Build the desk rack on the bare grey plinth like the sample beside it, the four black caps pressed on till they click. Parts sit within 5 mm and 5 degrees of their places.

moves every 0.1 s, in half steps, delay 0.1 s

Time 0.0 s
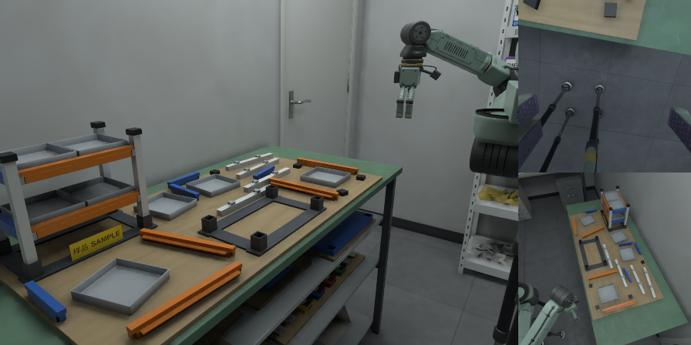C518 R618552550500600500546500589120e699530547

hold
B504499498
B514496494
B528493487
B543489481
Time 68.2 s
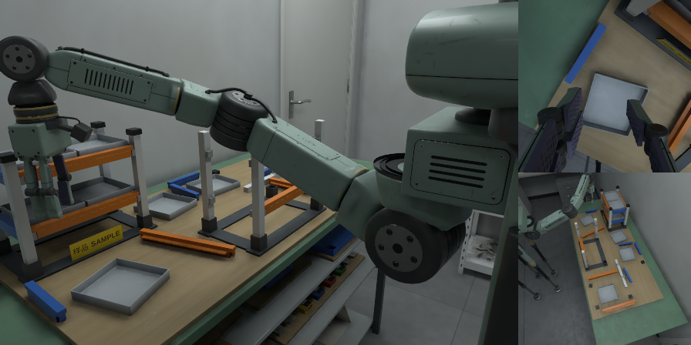C518 R408564404502600500506499600046e491532425

B504514500
B503510500
B502506500
hold
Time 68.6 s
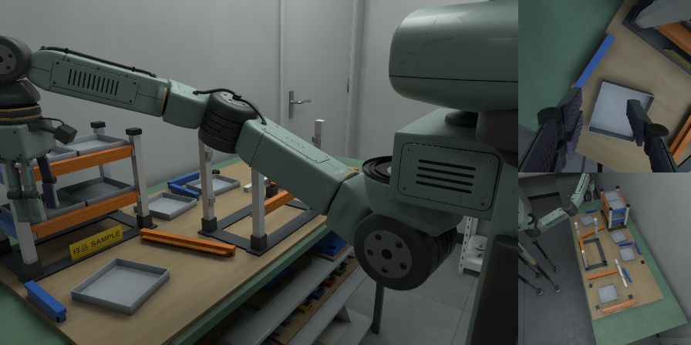C518 R404563401502600500506499600046e486532421

hold
hold
R496504502500508500500
R490510503500518500500
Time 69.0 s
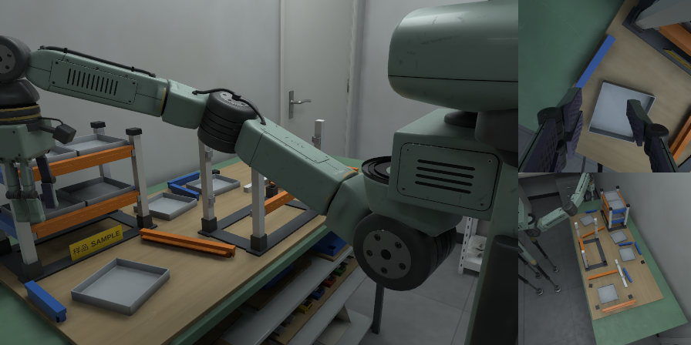C518 R404564401502600500508499600046e485532421

R485520506500526503500
R482528507501534506500
R479538504501538506500
R477548500501540506500
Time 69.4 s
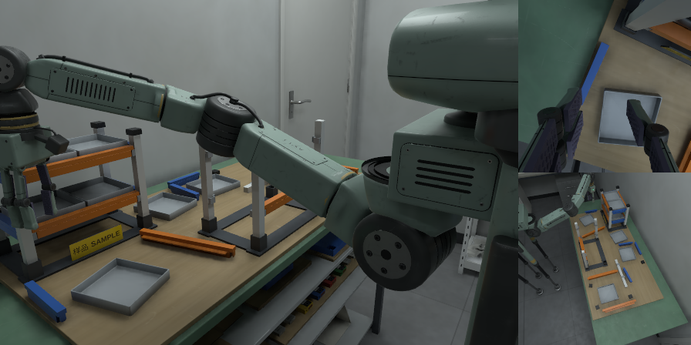C518 R401568402500600500527500596046e485534421

R476564495502540507500e498522509
R477578490504538508500e499526512
R481592488504534508500e501532516
R484594488504526508500
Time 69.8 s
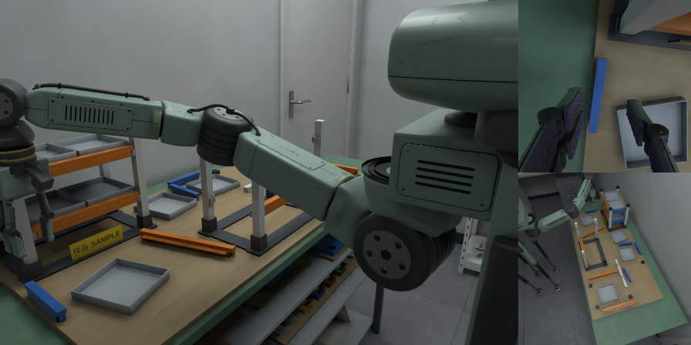C518 R396582401496600503553500585046e484539423

R490578493504516505500
R495556496500508503500
R500526500
hold
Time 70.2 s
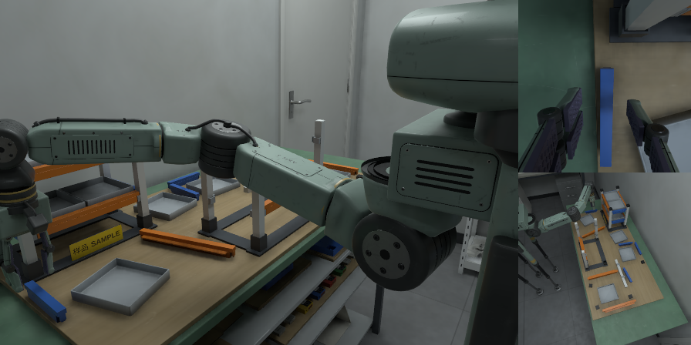C518 R394596399493600505561500579046e483545425

R500500500
hold
R500502500500500500483
R500516503
R500528507
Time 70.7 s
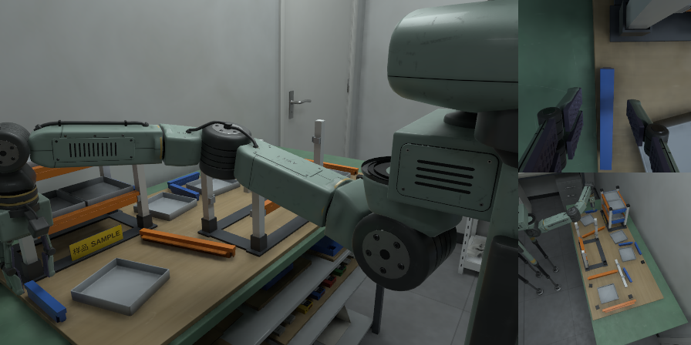C518 R394597399493600505561500579045e483546425

R500534507
R500526503
R501516498
hold
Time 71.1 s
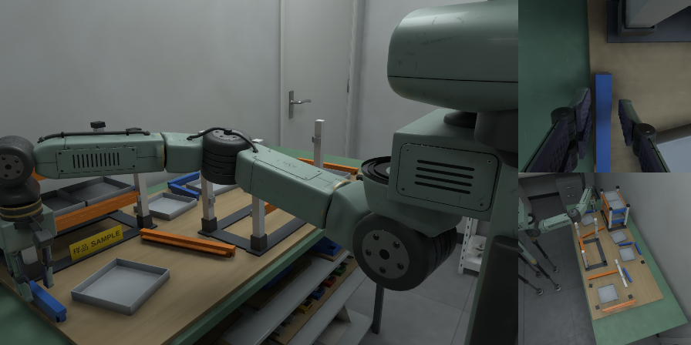C518 R394603400493600505561500579029e484550427

hold
R500500500500500500479
hold
hold
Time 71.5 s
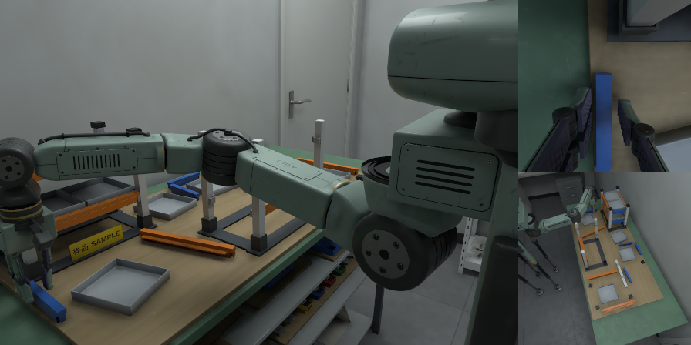C518 R394604400493600505561500579025e484550427

hold
hold
hold
hold
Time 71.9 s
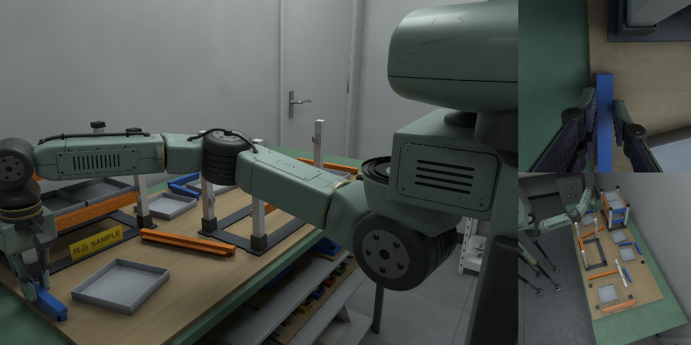C518 R394604400493600505561500579015e484550427

hold
R500478500e501482496
R502454501e500470493
R509432504496500495500e502468491
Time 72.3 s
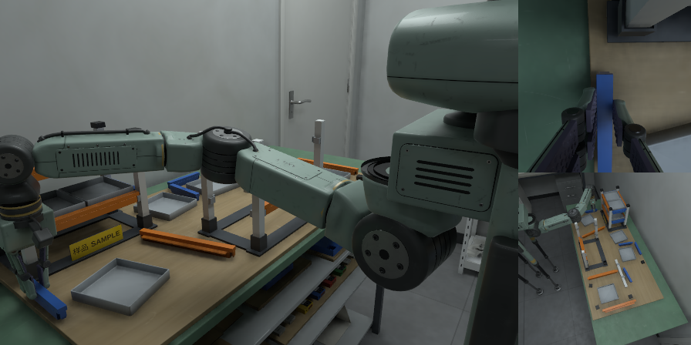C518 R394601400493600505561500579015e484549427

R520424510493500490500e502470491
R536414519489502484500e506466495
R548410526486502482500e513464500
R560412530486502482500e523466510
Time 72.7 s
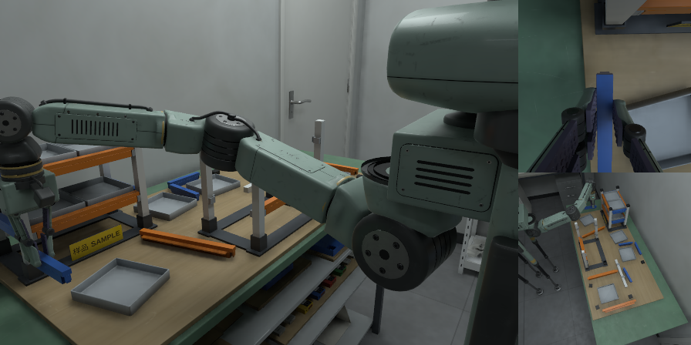C518 R400585403501600499562500579015e485542425

R567420530488500486500e533468522
R580434533494500491500e553470540
R591450536e572474554
R597468541503502502500e591482566
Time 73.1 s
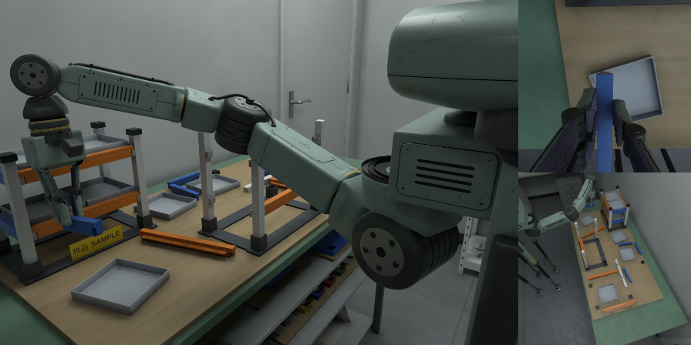C518 R417568410508599493562500578015e496534433

R600482543505502506500e602488567
R601498546508502509500e615494564
R598508549509502512500e615500557
R595514557509502512500e617508551
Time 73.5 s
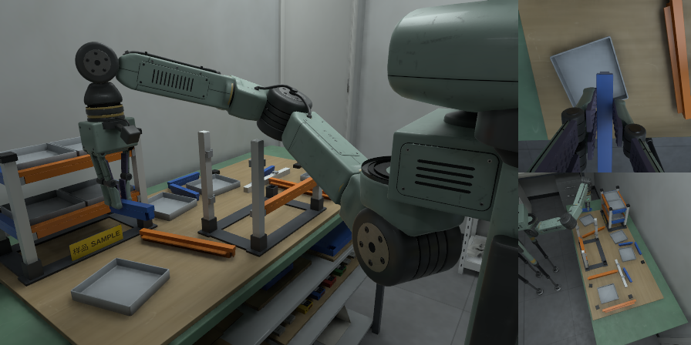C518 R435566418502600498563500578015e513532444

R590518563508500509500e613518543
R586522569507500508500e608522533
R582524574505502506500e605526527
R577522578505502504500e596528519
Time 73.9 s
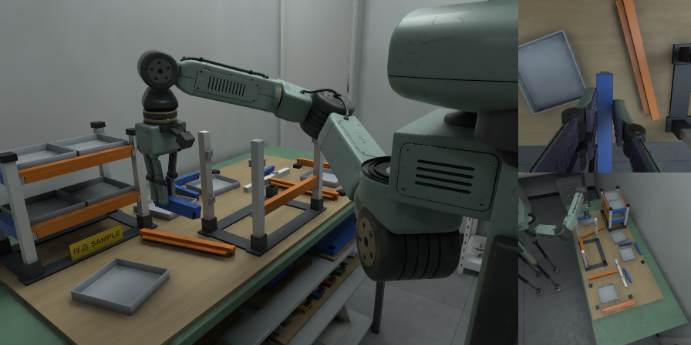C518 R453570431495600504563500578015e537535453

R571522581503500502500e592524511
R564524578e584500498
R555522574e575494494
R541518558e551502496
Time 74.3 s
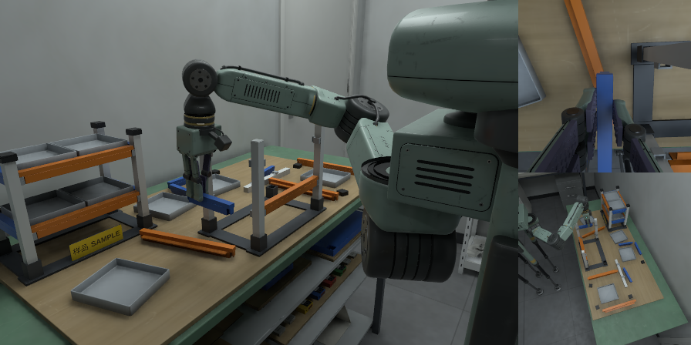C518 R469575449493600505563500577015e560538455

R527514540
R514508521501502498500
hold
R500500500
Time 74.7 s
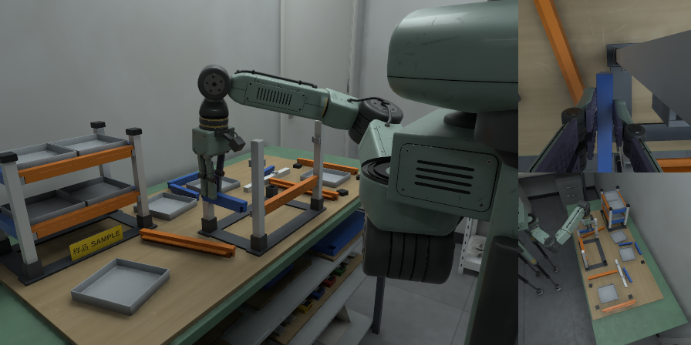C518 R473577455493600505564500577015e564540455

hold
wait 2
R500500500499502502500
R502500504499504502500
R505500506500506500500
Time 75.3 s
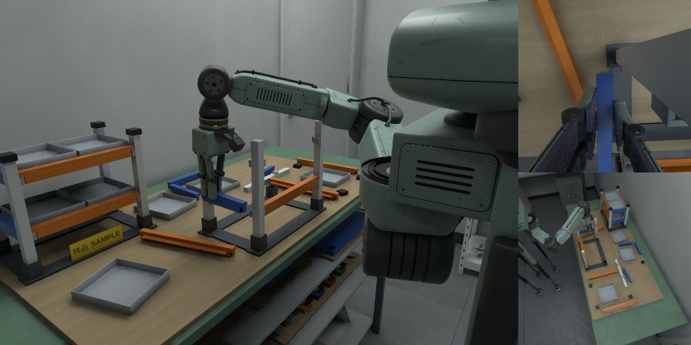C518 R472577455493600505565500576015e564540455

R507500510500508500500
R509502512500510500500
R509500512500508500500
R506500512
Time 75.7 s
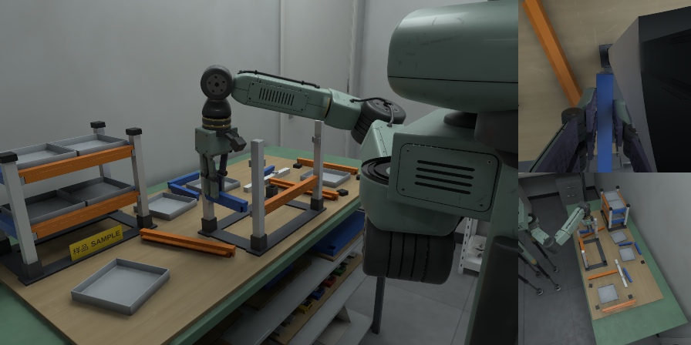C518 R474577457493600506569501572015e565540454

R500500513500498500500
R502502514498492499500
R508500513500486500500
R512500511500484500500
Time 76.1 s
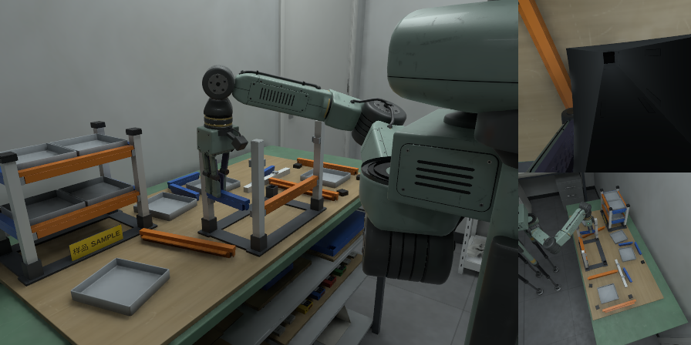C518 R475578460494600505567501574015e566541455

R511502508500486500500
R505506506
R503510502500496500500
R500514500
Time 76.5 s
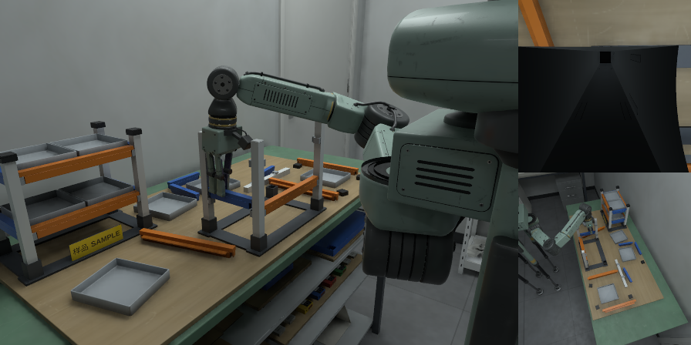C518 R476579461493600504561501580015e567543455

R500516500500498500500e503500500
R500518500
R501516498
R500512500
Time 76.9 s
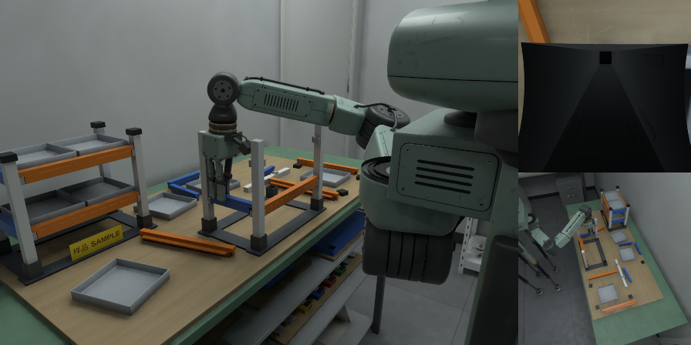C518 R477582461493600504560501580015e568543455

hold
hold
hold
R500500500500500500515
hold
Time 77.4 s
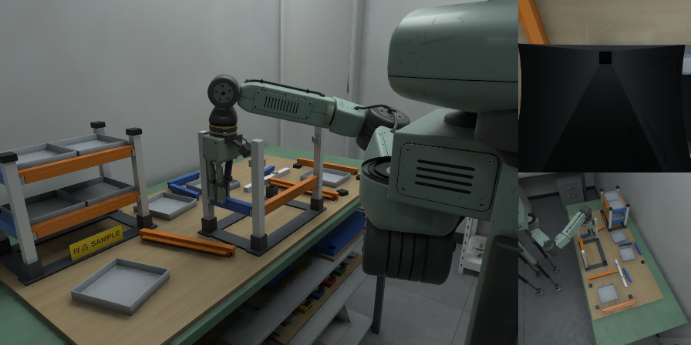C518 R476583461493600504560501580015e568544455

hold
hold
hold
hold
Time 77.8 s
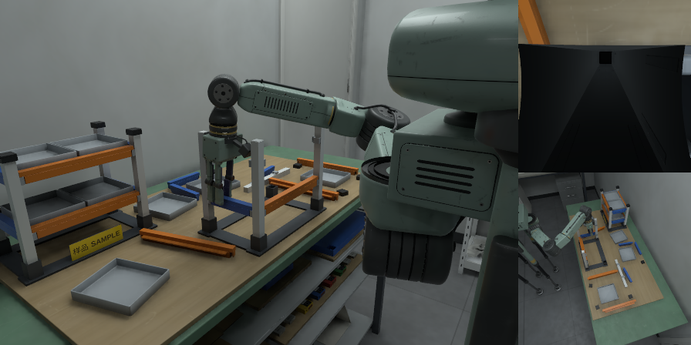C518 R476583461493600504560501580030e568544455

R500490500
R500470500
R500452500
R500442500
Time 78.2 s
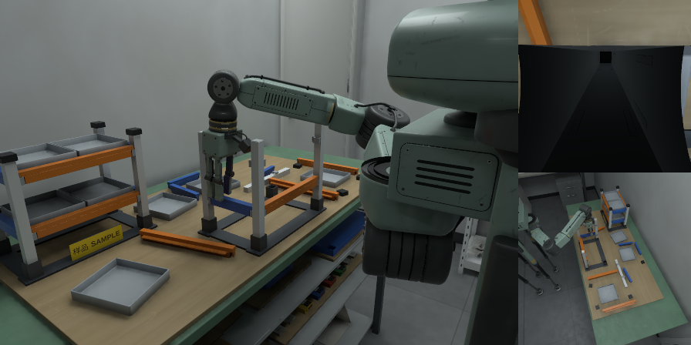C518 R477577461493600504560501580030e567542455

R507444498502502501520
R516450495502506501500e511470488
R534456495503514502500e532472484
R555456496506524505500e557476478
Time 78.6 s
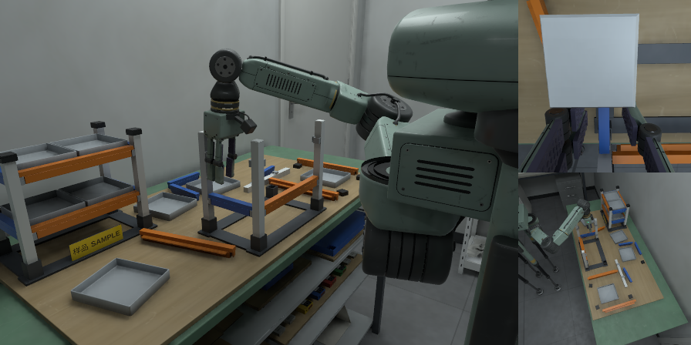C518 R479568461492600505562501578041e568538453

R566464509507532508500e569484474
R563472530507536508500
R552484551508538506500
R539494572506538505500
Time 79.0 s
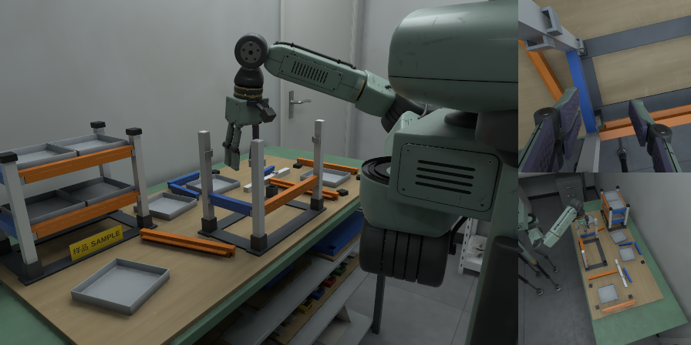C518 R491561464489599513578501562050e580534449

R527504588508540503500e513494492
R519512602508540503500e498494499
R511516606509538502500e486498505
R504522611506538502500e474502511
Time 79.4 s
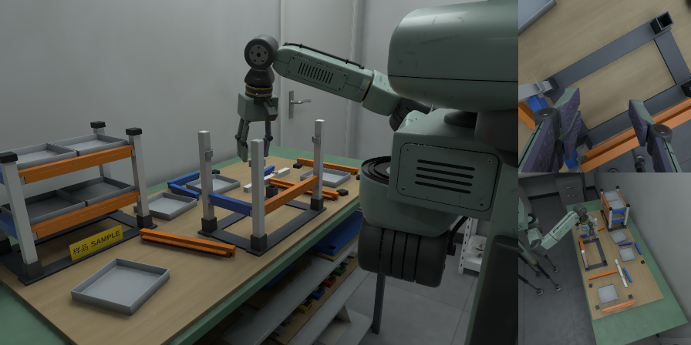C518 R497562483491598520593500538050e584533447

R499526612507540500500
R495528609509540502500
R491530601510538500500
R489534597508538499500
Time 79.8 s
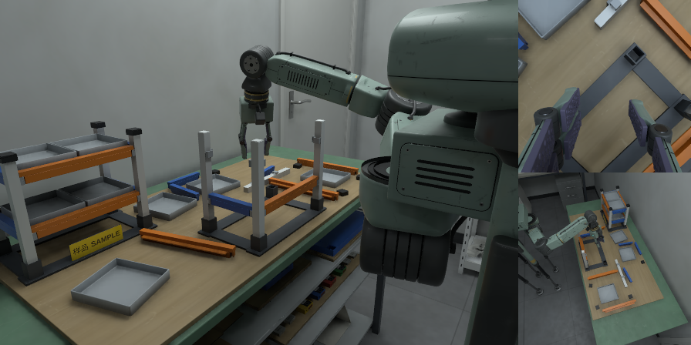C518 R496567505497596526599500511050e577534450

R488536589508538499500e440508517
R487538583510540500500e438508516
R485538574510540500500e438512513
R484540565508538499500
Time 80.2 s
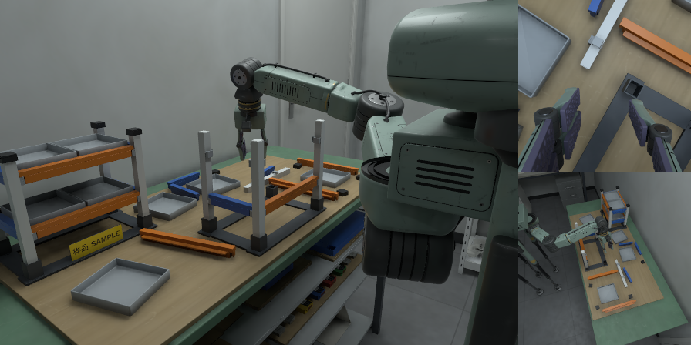C518 R495574523506595530599500483050e564537454

R484544561508538499500
R485546554508538496500
R484552545508538496500
R483560540508536496500
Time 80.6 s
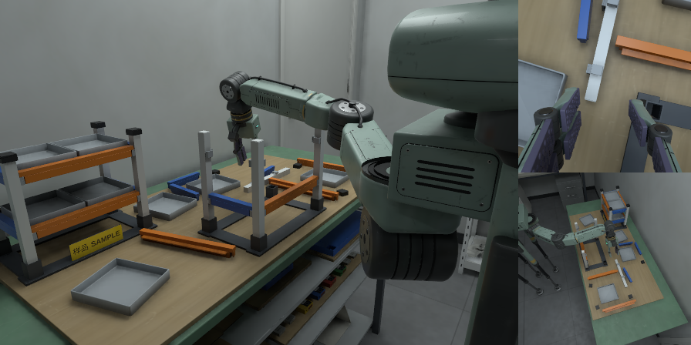C518 R492583535516594531590500456050e550541456

R486560529507528498500
R490554517504518498500
R494538508
R496518502501502498500
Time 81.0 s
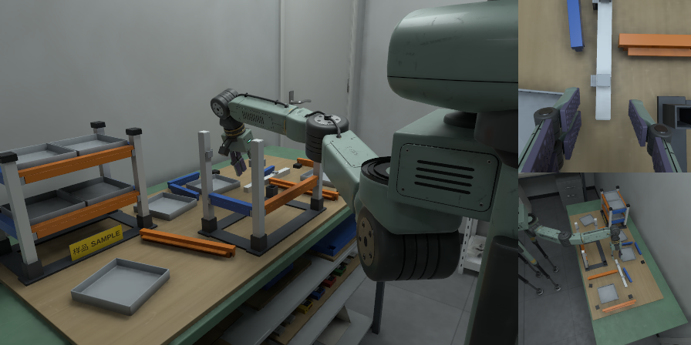C518 R490594541523592531580500441050e538548457

R499504502
hold
hold
R500516500500500500483e506500499
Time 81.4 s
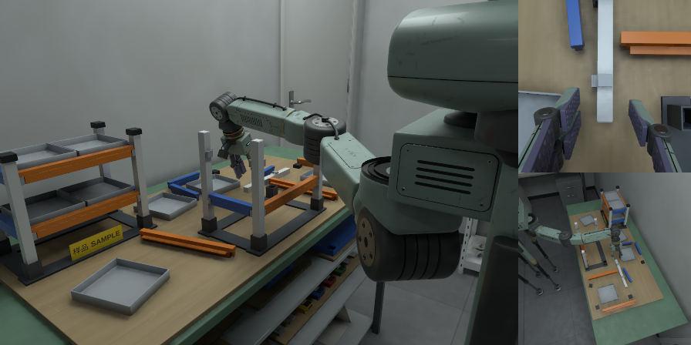C518 R489596541524592531580500440050e537550457

R503530500
R503538500
R502536501
R500530500
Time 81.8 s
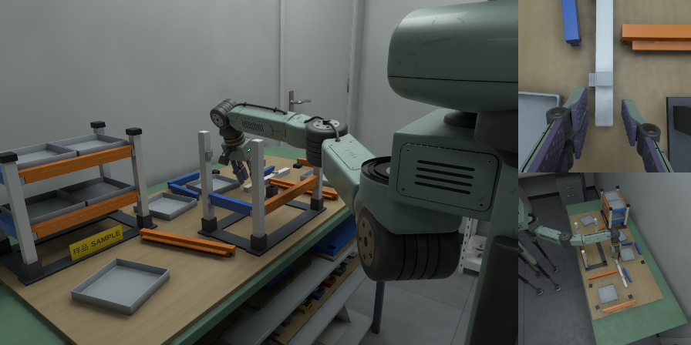C518 R490602541524592531580499440033e538551457

R500524500
R500514500
hold
hold
